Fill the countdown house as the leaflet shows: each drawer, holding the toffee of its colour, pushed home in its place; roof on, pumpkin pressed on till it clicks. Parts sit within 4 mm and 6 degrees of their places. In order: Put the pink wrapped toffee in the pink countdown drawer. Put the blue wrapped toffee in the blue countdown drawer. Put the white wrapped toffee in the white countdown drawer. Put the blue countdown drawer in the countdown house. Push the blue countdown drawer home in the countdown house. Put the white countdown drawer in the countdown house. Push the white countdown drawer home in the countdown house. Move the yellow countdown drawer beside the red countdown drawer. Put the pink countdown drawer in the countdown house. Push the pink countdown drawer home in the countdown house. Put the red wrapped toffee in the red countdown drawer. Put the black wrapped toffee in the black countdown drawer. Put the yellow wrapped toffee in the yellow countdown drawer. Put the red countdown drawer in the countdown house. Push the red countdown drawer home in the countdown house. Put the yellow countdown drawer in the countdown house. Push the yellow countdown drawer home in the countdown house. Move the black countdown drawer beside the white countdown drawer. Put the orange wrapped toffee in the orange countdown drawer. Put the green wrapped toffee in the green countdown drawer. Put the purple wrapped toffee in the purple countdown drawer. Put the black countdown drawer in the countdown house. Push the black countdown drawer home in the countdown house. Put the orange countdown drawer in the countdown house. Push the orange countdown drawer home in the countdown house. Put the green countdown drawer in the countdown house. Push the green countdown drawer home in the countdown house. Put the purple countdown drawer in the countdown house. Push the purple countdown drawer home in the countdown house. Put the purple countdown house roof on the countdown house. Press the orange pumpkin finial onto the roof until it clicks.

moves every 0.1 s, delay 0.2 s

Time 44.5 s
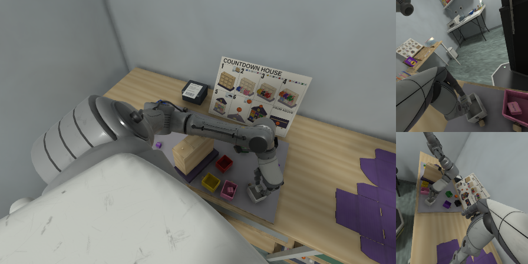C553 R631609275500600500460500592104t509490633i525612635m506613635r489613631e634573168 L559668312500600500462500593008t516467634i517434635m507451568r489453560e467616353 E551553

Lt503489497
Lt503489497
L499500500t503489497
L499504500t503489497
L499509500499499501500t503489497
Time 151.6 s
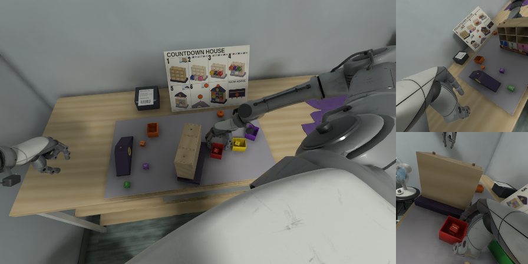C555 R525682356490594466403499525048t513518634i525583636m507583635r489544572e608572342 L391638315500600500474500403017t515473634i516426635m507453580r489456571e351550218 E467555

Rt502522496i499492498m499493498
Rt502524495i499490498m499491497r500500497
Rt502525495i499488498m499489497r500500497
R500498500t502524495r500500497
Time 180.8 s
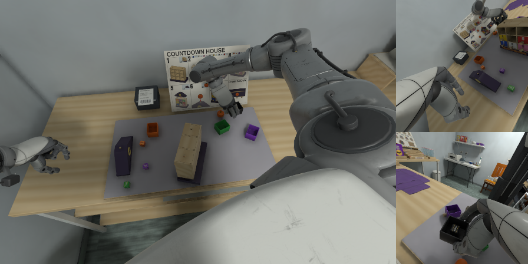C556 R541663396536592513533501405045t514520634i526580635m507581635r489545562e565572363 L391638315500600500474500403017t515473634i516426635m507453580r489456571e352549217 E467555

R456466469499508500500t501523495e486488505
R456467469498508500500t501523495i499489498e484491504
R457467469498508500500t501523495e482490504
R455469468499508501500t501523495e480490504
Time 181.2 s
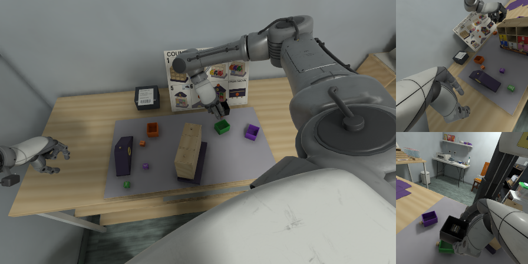C556 R522649383537592509522501402045t514520634i526580635m507581635r489546561e562565365 L391638315500600500474500403017t515473634i516426635m507453580r489456571e352549217 E467555

R454472468499508501500t501523495e475492504
R453478466499508500500t501523495
R451484465499508500500t501523495
R449492465499508501500t501523495
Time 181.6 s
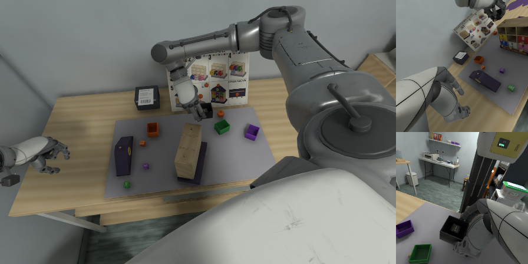C556 R502636369537593505511501401045t514520634i526580635m507581635r489546561e555560366 L391638315500600500474500403017t515473634i516426635m507453580r489456571e352549217 E467555

R450500464499509501500t501523495e462509498
R453510466499509501500t501523495e461512496
R457519470500507501500t501523495
R468534477500505501500t501523495
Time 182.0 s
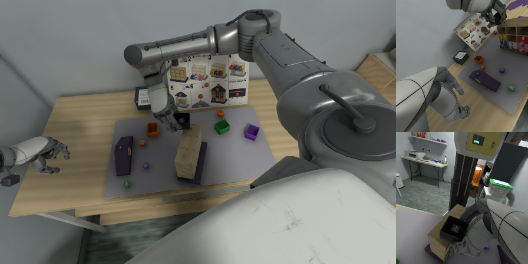C555 R480635354538592500498500400045t514520634i526580635m507581635r489546561e541562367 L391638315500600500474500403017t515473634i516426635m507453580r489456571e352549217 E467555

R479545483500504501500t501523495
R492547489500503500500t500523495
R501543492500502499500t500523495e488525489
R506531494499501497500t500523495
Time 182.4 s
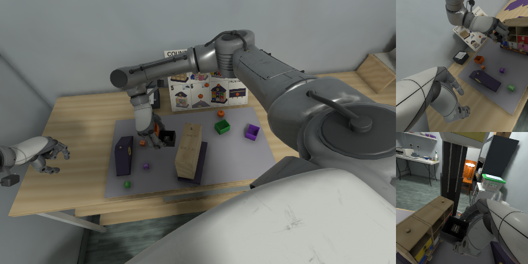C555 R468650345539592497491500400045t514520634i526580635m507581635r489546561e529572363 L391638315500600500474500403017t515473634i516426635m507453580r489456571e352549217 E467555

R507519497500500494500t500523495
R505510498500500494500t500523495
R502504498500500495500t500523495m500489497
R501501499t500523495
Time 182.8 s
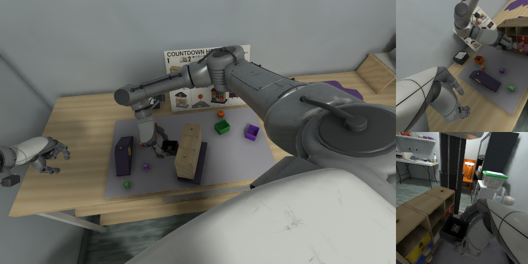C555 R470663343545589495490500400045t514520634i526580635m507581635r489546561e524581359 L391638315500600500474500403017t515473634i516426635m507453580r489456571e352549217 E467555

R501500500500500499500t500523495
Rt500523495
Rt500523495
Rt500523495
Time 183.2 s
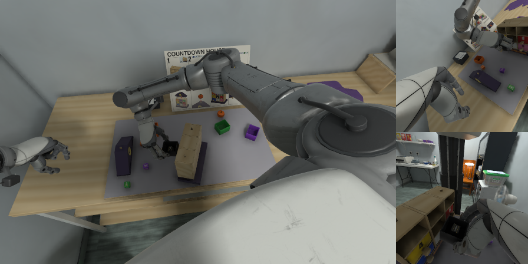C555 R470664343549587495490500401045t514520634i526580635m507581635r489546561e521582358 L391638315500600500474500403017t515473634i516426635m507453580r489456571e352549217 E467555

Rt500523495
Rt500523495
Rt500523495
R502499500t500523495
Rt500523495
Rt500523495
Rt500523495
Rt500523495
Rt500523495
R504500500499500500500t500523495
R507500501497502500500t500523495
R509500501496502500500t500523495
R509500500t500523495
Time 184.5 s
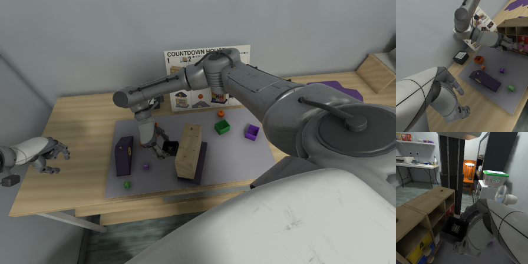C555 R471664343549587494490499400045t514520634i526580635m507581635r489546561e522582358 L391638315500600500474500403017t515473634i516426635m507453580r489456571e352549217 E467555

R506501498t500523495
R503504497t500523495
R503504497500501501500t500523495
R505500498501501503500t500523495
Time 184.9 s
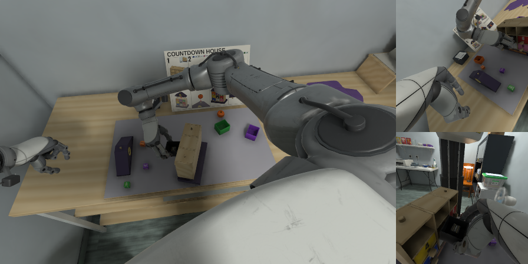C556 R474664343549587490488496401045t514520634i526580635m507581635r489546561e524583358 L391638315500600500474500403017t515473634i516426635m507453580r489456571e352549217 E467555

R507497499501501504500t500523495
R509496499500502505500t500523495
R511496500500503506500t499523494
R512496500501504506500t499523494
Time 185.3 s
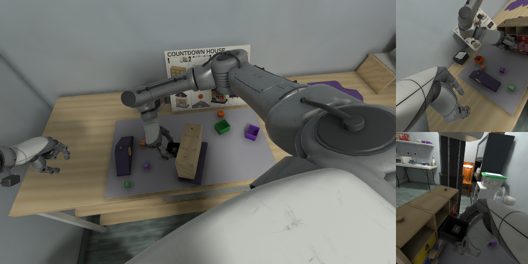C555 R475665343545589491487496401045t514520634i526580635m507581635r489546561e528583359 L391638315501600500474500403017t515473634i516426635m507453580r489456571e352549217 E467555

R512496500501504505500t499523495
R512496500500504505500t499523495
R510497500500503503500t499523495e513496503
Rt499523495
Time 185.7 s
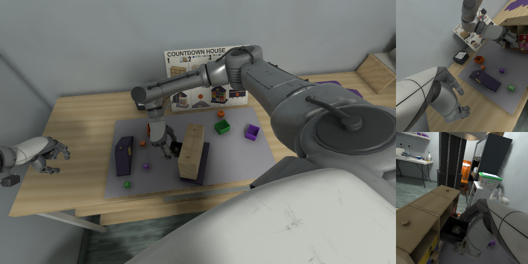C555 R478663343537592490482496402045t514520633i526580635m507581635r489546561e538582361 L391638315500600500474500403017t515473634i516426635m507453580r489456571e352549217 E467555

R503500500t499523495
Rt499523495
Rt499523495
Rt499523495
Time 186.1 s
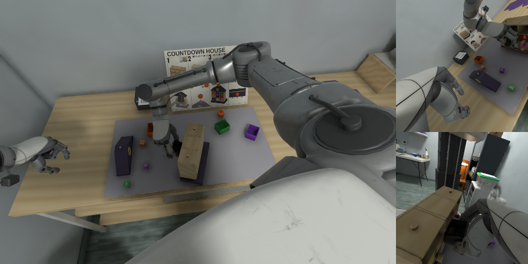C555 R480662343534593489480496402045t514520634i526580635m507581635r489546561e541580362 L391637315500600500474500403017t515473634i516426635m507453580r489456571e352549217 E467555

R501501500t499523495
R498501501t499523495
R495500501t499523495
R491499501t499523495
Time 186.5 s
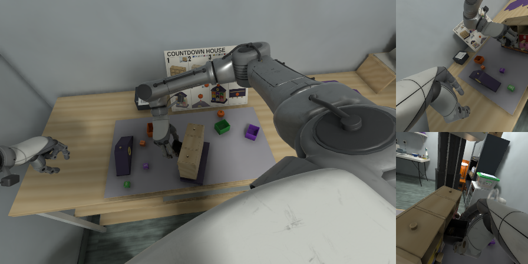C555 R479663343534593489480496402045t514520634i526580635m507581635r489546561e541580362 L391637315500600500474500403017t515473634i516426635m507453580r489456571e352549217 E467555

R490499502500499500500t499523495
R490500501500497497500t499523495
R489501500499495493500t499523495
R491501499499495492500t499523495
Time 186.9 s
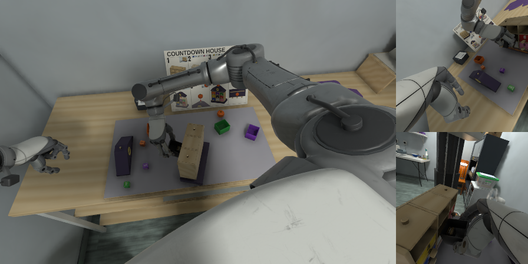C555 R475663344535593489481496402045t514520634i526580635m507581635r489546561e537581361 L391637315500600500474500403017t515473634i516426635m507453580r489456571e352549217 E467555

R494501498499495492500t499523495
R497500499500496494500t499523495
R499499499t499523495
Rt499523495
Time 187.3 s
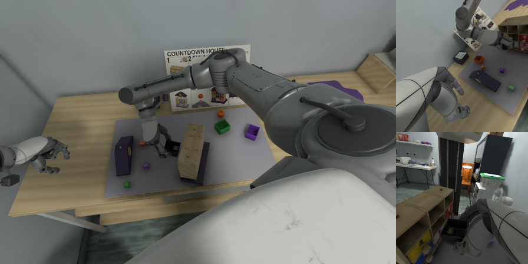C555 R472663344546588490487495401045t514520634i526580635m507581635r489546561e525583359 L391638315500600500474500403017t515473634i516426635m507453580r489456571e352549217 E467555

R502500500500500500500t499523495
Rt499523495
R501499499t499523495
Rt499523495
